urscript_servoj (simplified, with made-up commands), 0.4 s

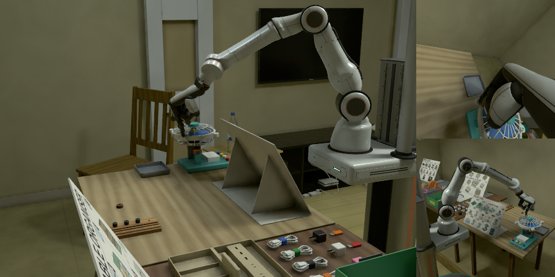R joints 26 21 100 -29 29 24, 660 -304 204, 0 0 -100, 76 -65 0, 0, tips 30 62 114, 25 66 176, 9 62 106, -14 57 94, -31 55 85. Torso joints 583. Base. Camera 1097 1403 631, -29 -92 -26, -95 31 -1
servoj([0.4490, 0.3651, 1.7386, -0.5013, 0.4982, 0.4196])
rq_move(255)
set_thumb([0.030, 0.062, 0.114])
set_index([0.025, 0.066, 0.176])
set_middle([0.009, 0.062, 0.106])
set_ring([-0.014, 0.057, 0.094])
set_little([-0.031, 0.055, 0.085])
set_torso([0.583])
set_base([0.000, 0.000, 0.0000])

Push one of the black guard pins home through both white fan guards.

servoj([0.4508, 0.3612, 1.7366, -0.4956, 0.5067, 0.4078])
set_index([0.024, 0.070, 0.177])
set_middle([0.009, 0.062, 0.105])
set_base([0.000, 0.000, 0.0002])
